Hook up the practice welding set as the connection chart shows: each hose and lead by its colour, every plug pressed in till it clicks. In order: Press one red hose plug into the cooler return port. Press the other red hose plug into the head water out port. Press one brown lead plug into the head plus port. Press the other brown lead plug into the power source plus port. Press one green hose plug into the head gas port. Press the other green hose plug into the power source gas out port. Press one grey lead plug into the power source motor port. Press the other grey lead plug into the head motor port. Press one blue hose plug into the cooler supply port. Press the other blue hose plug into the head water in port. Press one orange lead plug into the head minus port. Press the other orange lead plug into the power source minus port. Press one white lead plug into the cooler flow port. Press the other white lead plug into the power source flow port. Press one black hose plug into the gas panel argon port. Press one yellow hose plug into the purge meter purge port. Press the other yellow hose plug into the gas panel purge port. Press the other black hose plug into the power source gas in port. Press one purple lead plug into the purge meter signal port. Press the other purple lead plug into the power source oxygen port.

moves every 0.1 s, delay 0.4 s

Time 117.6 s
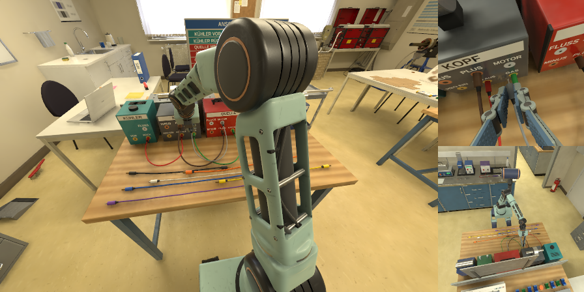C541 R465609406491583555599500516013e515513300 E491541

R503500510
R501500510
R500501509
R499500509501500500500
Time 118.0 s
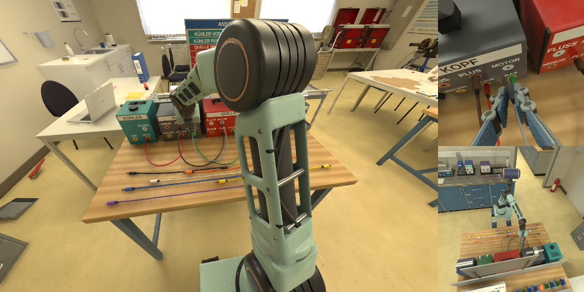C541 R466609408491582556599500516013e515513301 E491541

R498499509
R498500509
R499500508
R499500510
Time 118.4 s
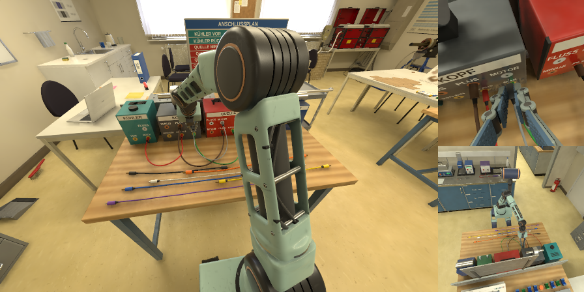C541 R466609411491583556599500515013e515515304 E491541

R499500512
R498500514
R498500516
hold
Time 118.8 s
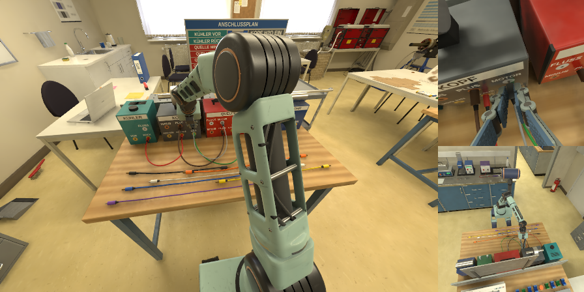C541 R466609415492583556599500516013e514516306 E491541

hold
R500499510
R500499507
R501499504
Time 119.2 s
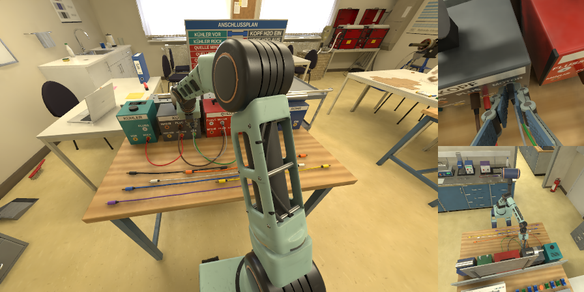C541 R465609417492584554599499515013e514518310 E491541

R501499500
R501499500
hold
hold
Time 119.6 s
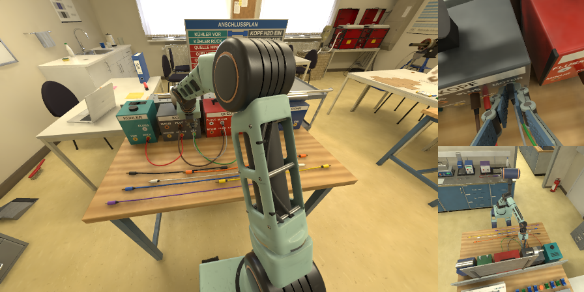C541 R465609417492583555599500516013e514518309 E491541

R501500500500500500512
hold
hold
hold
R500496497
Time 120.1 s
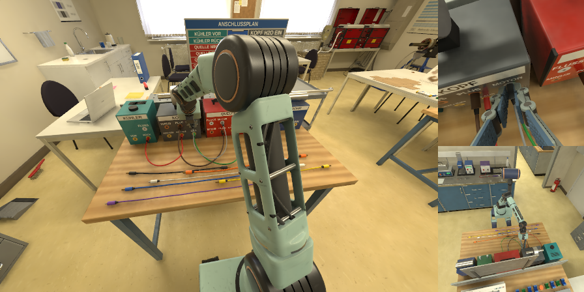C541 R465609416491582556599500516013e514517307 E491541

R501489492
R499481483500499500500
R495475473500496500500
R490478467500491500500
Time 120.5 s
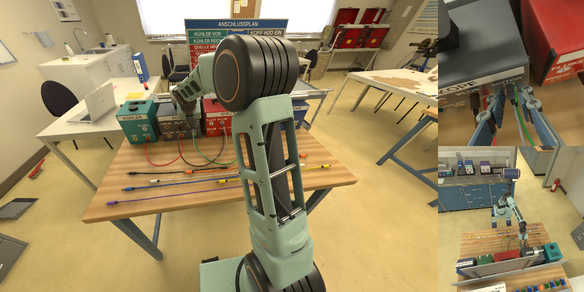C541 R466609416491582556599500516025e514517307 E491541

R484488467500486500500
R478498469500482500500
R476504471499482499500
R476506472499482500500
